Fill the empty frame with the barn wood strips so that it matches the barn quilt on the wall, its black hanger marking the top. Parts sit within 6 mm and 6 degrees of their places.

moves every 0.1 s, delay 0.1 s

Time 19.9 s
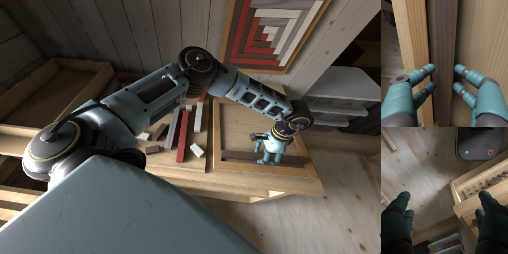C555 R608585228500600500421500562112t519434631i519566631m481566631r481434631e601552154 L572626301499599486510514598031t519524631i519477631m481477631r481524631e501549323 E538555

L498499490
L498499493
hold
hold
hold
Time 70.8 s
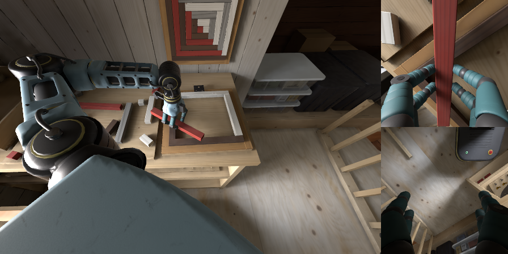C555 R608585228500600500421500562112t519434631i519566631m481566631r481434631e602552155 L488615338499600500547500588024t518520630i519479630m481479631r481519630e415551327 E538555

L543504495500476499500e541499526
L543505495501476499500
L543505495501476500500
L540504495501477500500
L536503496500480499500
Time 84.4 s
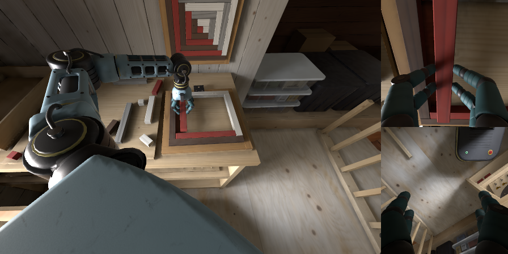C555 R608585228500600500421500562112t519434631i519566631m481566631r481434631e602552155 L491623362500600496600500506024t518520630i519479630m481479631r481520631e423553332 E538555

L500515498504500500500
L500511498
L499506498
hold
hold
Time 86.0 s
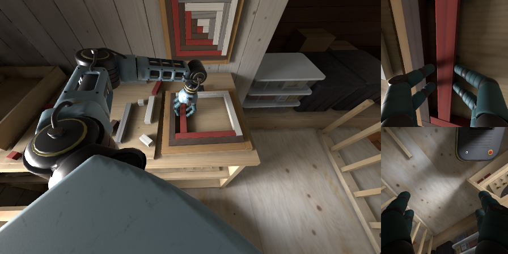C555 R608585228500600500421500562112t519434631i519566631m481566631r481434631e601552154 L491626362471596498596529506032t518524630i519476631m481475631r481524631e436554337 E538555

L483499498500500503500
L486500499
L490500499
hold
hold
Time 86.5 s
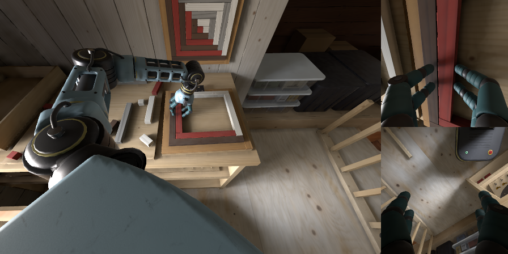C555 R608585228500600500421500562112t519434631i519566631m481566631r481434631e602552155 L485626361468595498594533506034t518525631i519475631m481475631r481525631e434554336 E538555

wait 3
Lt500500501
L498500499
hold
Lt500499500
hold
hold
L501498500t500498499
L502496500
L502488500
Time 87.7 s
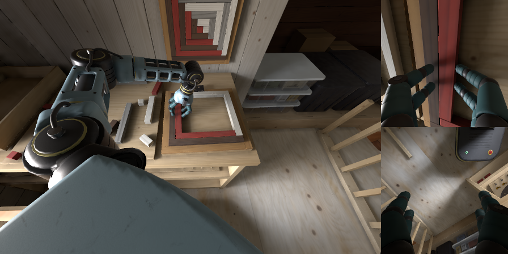C555 R608585228500600500421500562112t519434631i519566631m481566631r481434631e601552154 L485625361467595498594533506034t518525631i519475631m481475631r481526631e434554336 E538555

L498481499500500498500
L484476496501500495500
L467476493501500491500t500501500m500499500
L448483489501501487500
L436490487500501484500
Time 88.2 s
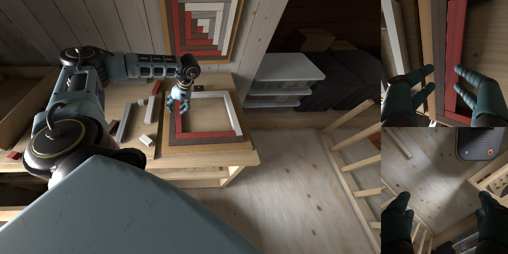C555 R608585228500600500421500562112t519434631i519566631m481566631r481434631e601552154 L480618360474596499596526506034t518525631i519475631m481475631r481526631e421551331 E538555

L429496485500501483500
L427498484500501484500e435498428
Re500502501 L427499484500501486500e446501425
L428500484500501490500e458502427
L429501485500500494500e470502434
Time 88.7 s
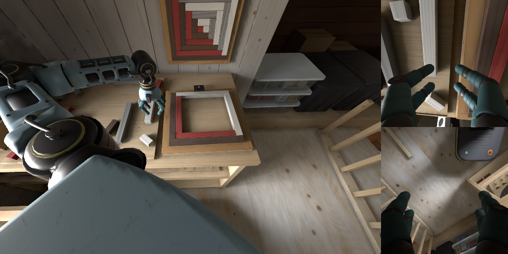C555 R608585228500600500421500562112t519434631i519566631m481566631r481434631e602552155 L452616355496600500600504504034t518525631i519475631m481475631r481526631e395550302 E538555

L430503485e479499442
L436503486500500500500e486498451
L445503488e491499460
L459502490500501501500
L470501493
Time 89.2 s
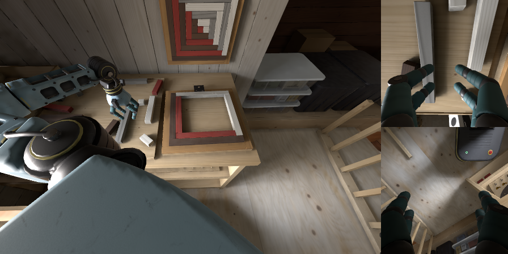C555 R609585228500600500421500562112t519434631i519566631m481566631r481434631e602552155 L425617349500600501600500504034t518525631i519475631m481475631r481526631e388551282 E538555

L482500496
hold
hold
hold
hold
hold
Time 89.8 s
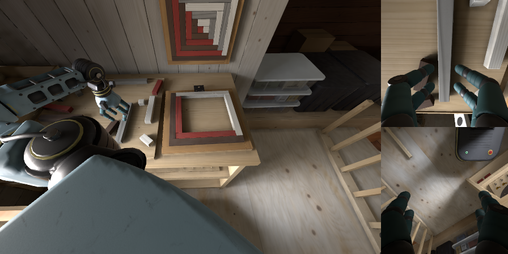C555 R608585228500600500421500562112t519434631i519566631m481566631r481434631e602552155 L419617348500600500600500503034t518525631i519475631m481475631r481526631e388550279 E538555

hold
L501500500
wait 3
L500508499t500501500i500499500m500499500r500501500
L500517499
L500523499
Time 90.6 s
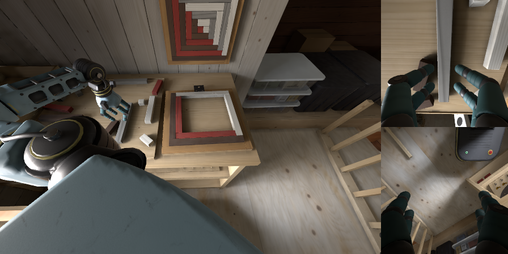C555 R608585228500600500421500562112t519434631i519566631m481566631r481434631e602552155 L420618348500600500600500503034t518525631i519475631m481474631r481526631e388550280 E538555

L500523500
L500521500e501505504
L501518499t500496500i500504500m500504500r500495500e501504505
L501512499
L500507499t500496500m500504500r500495500
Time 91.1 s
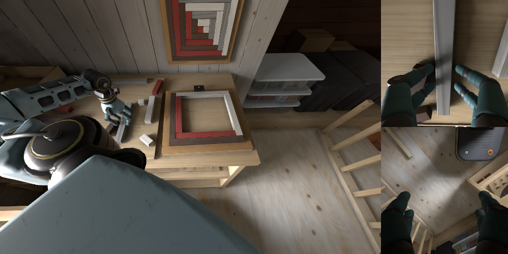C555 R608585228500600500421500562112t519434631i519566631m481566631r481434631e602552155 L420627348500600500600500503034t518525631i519475631m481474631r481526631e388551282 E538555

Lt500496500i500504500m500504500r500495500
Lt500496500m500504500r500495500
Lt500501500i500501500m500501500r500498499
Lt500496499i500508498m500508498r500491497
Lt500491497i500515495m500516495r500484494
Lt500488496i500519493m500519493r500480492
L500495499
L500486499
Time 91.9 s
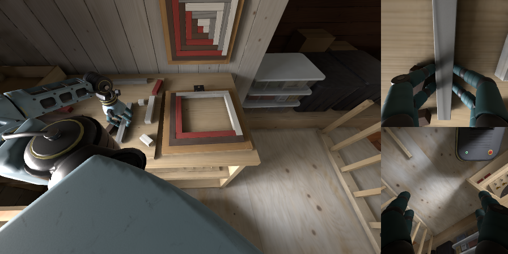C555 R608585228500600500421500562112t519434631i519566631m481566631r481434631e602552155 L420629348500600500600500503024t518520630i519479630m481480631r481520631e388551282 E538555

L500475500
L500465499
L500463500e499499493
L500468499e499500494
L500478500499500499500e499502496
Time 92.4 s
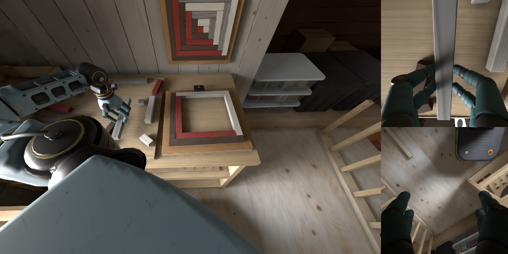C555 R608585228500600500421500562112t519434631i519566631m481566631r481434631e602552155 L420618348500600501600500503024t518520630i519479630m481480631r481520631e388550279 E538555

L500488500
hold
hold
hold
B500500499
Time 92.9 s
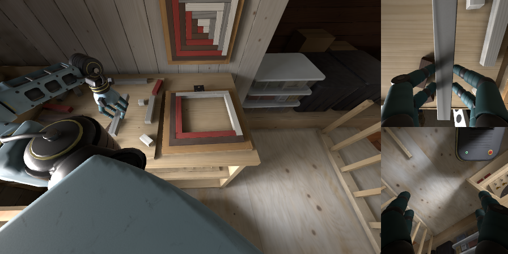C555 R608585228500600500421500562112t519434631i519566631m481566631r481434631e602552155 L420614348500600500600500503024t518520630i519479630m481480631r481520631e388550279 E538555

B497504492
B493510480
L499500499 B488518464
B484524450
B480530438
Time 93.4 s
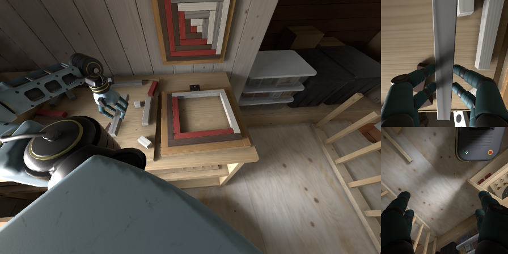C555 R608585228500600500421500562112t519434631i519566631m481566631r481434631e601552155 L419613348500600500600500503024t518520630i519479630m481480631r481520631e387550279 E538555

B478535430
B477538425
B476539423
B476538424
B478535429
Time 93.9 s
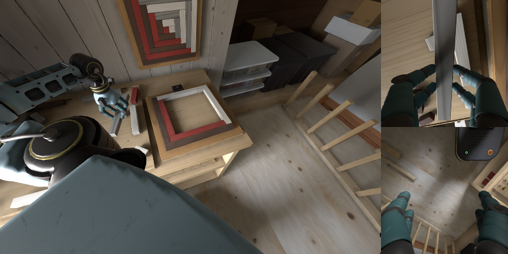C555 R609585228500600500421500562112t519434631i519566631m481566631r481434631e602552155 L420614348500600500600500503024t518520630i519479630m481480631r481520631e388550279 E538555

B481531437
B483526447
B487520460
B492512476
hold
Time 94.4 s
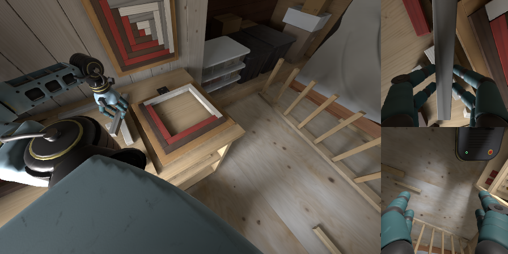C555 R609585228500600500421500562112t519434631i519566631m481566631r481434631e602552155 L420614348500600500600500503024t518520630i519479630m481480631r481520631e388550279 E538555

hold
hold
hold
hold
hold
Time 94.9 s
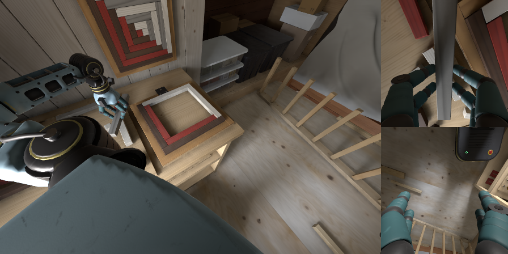C555 R608585228500600500421500562112t519434631i519566631m481566631r481434631e602552155 L420614348500600500600500503024t518520630i519479630m481480631r481520631e388550279 E538555

L505499503500498500500
L511499506500496500500
L516499510500491500500
L517500511500486500500
L519500512501481500500
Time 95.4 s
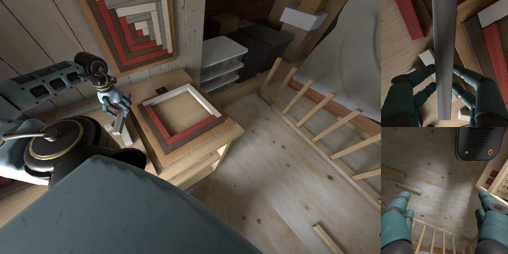C555 R608585228500600500421500562112t519434631i519566631m481566631r481434631e602552155 L424614351500600499599500512024t518520630i519479630m481480631r481520631e389550284 E538555

L520499513501478500500
L522499513501477500500
L522499514500476500500e506502522
L523499514500476500500e507504523
L522499514500475500500
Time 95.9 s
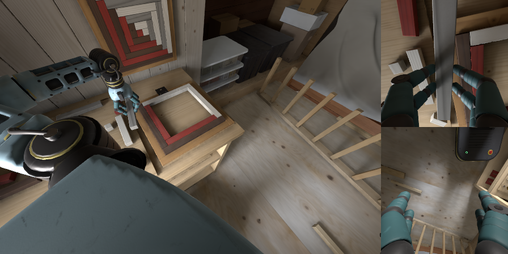C555 R608585228500600500421500562112t519434631i519566631m481566631r481434631e602552155 L432614356500600500592500540024t518520630i519479630m481480631r481520631e390550291 E538555

L522499514501475500500
L522499513501475500500
L522499513501476500500
L522499513500476500500m500519492r500482493
L522499514500476500500
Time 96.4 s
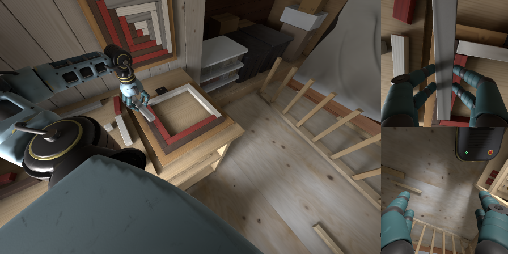C555 R608585228500600500421500562112t519434631i519566631m481566631r481434631e602552155 L441613362500600500572500570024t518520630i519479630m481480631r481520631e394550301 E538555

L522499514500475500500
L523499514501475500500
L523499513501475500500
L522499514501476500500
L522500513500476500500
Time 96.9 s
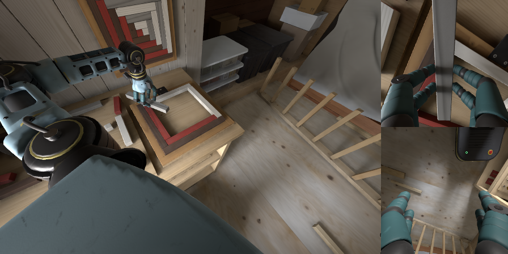C555 R608585228500600500421500562112t519434631i519566631m481566631r481434631e602552155 L451613368500600500543500590024t518520630i519480630m481480630r481520631e400550310 E538555

L522501514500476500500
L522502514500475500500
L522503514501475500500
L522504514501475500500
L522504513501476499500
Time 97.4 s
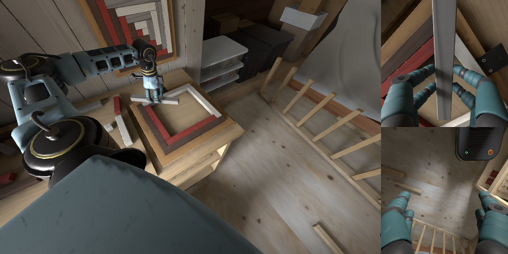C555 R608585228500600500421500562112t519434631i519566631m481566631r481434631e602552155 L460615374500600500508500600024t518520630i519480630m481480630r481520631e406550319 E538555

L523505513501476499500
L522505513501476500500
L522505514500476500500e522499518
L522504514500475500500e522498518
L522503514501476500500
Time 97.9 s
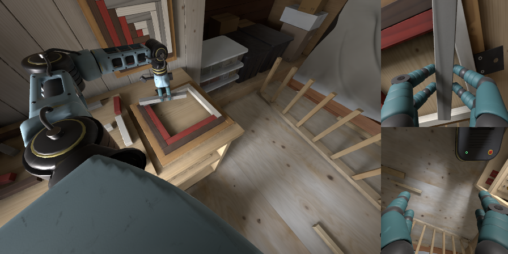C555 R608585228500600500421500562112t519434631i519566631m481566631r481434631e602552155 L469617380500600500474500596024t518520630i519480630m481480630r481520631e414551326 E538555

L520503512501478500500
L517501510501482500500
L513500508500486500500
L510500506500490500500
hold
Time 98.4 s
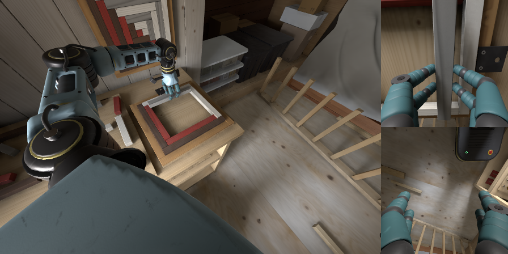C555 R608585228500600500421500562112t519434631i519566631m481566631r481434631e602552154 L477618385500600500448500585024t518520630i519480630m481480630r481520631e423551331 E538555

hold
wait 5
L499498499
hold
hold
hold
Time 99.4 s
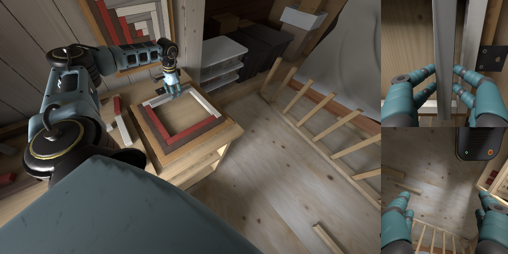C555 R608585228500600500421500562112t519434631i519566631m481566631r481434631e602552155 L478618386500600500445500584024t518520630i519480630m481480630r481520631e424551332 E538555

hold
L501502500502500498500
L502505500503500496500
L501509500
L500510500
L498508499
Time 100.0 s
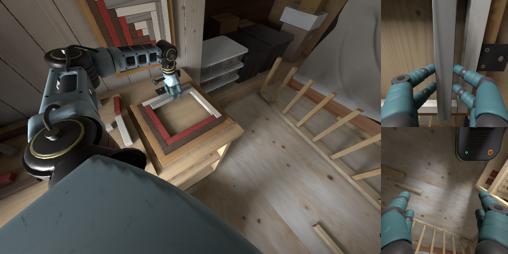C555 R608585228500600500421500562112t519434631i519566631m481566631r481434631e602552155 L478621386503600502445500584024t518520630i519480630m481480630r481520631e423552332 E538555

L497505498
L497506497500500501500
L499508498499500502500
L500513499498500503500
L500515500
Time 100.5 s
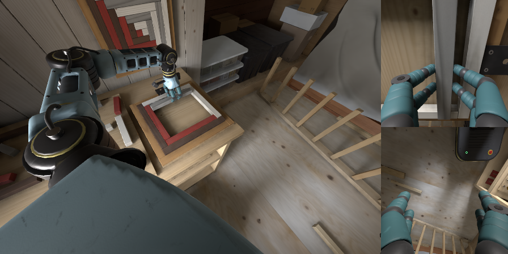C555 R608585228500600500421500562112t519434631i519566631m481566631r481434631e602552155 L478624386502600502445500584024t518520630i519480630m481480630r481520631e423552332 E538555

L500512500
hold
hold
hold
L500500498t500492498i500514496m500514495r500486496
L501499498501500501500t500497500i500505499m500505499r500495499
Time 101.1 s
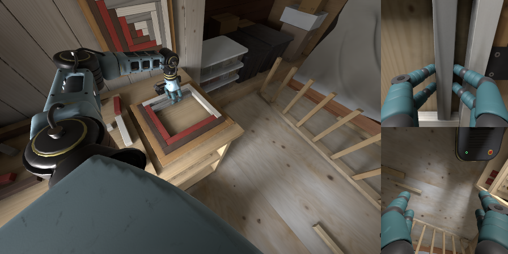C555 R608585228500600500421500562112t519434631i519566631m481566631r481434631e602552154 L478628386500600500445500584024t518520630i519480630m481480630r481520631e425553333 E538555

L501498497506500505500t500501500i500499500m500499500r500501500
L502496496513500509500t500503500i500497500m500497500r500503500
L501495497518500512500i500497500m500497500
L500494499520500513500
L497495504517500510500r500501500
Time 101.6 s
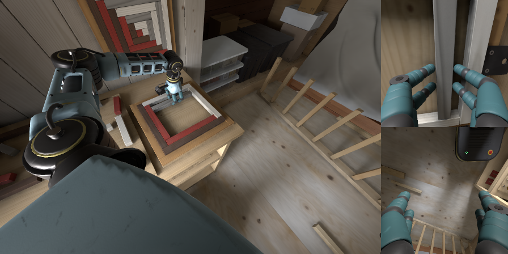C555 R608585228500600500421500562112t519434631i519566631m481566631r481434631e602552155 L478626385489598517447479582031t518523631i519476631m481476631r481523631e424553332 E538555

L494496508512500507500t500501500m500499500r500501500
L492498511r500501500
L491499512
L492499510
L494499507
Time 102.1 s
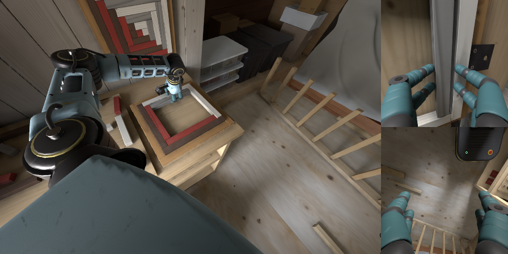C555 R608585228500600500421500562112t519434631i519566631m481566631r481434631e602552155 L476625389483595527448468579032t518524631i519476631m481475631r481524631e424553332 E538555

hold
hold
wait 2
L500499498
L501497497
L501489497m500502500
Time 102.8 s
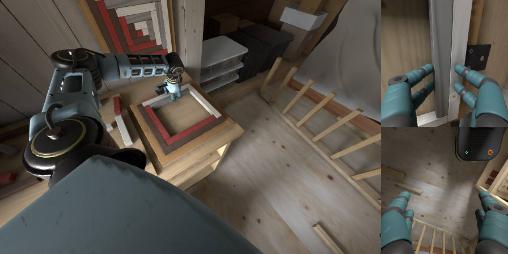C555 R608585228500600500421500562112t519434631i519566631m481566631r481434631e602552155 L475625391483595527448468579033t518524631i519475631m481475631r481524631e424553332 E538555

L498481497499500500500m500501500
L485476496496500498500i500499500r500501500
L470477494493500496500t500503500i500497500m500497500r500503500
L453482492490500493500m500496500
L441490489488500492500t500503500r500503500
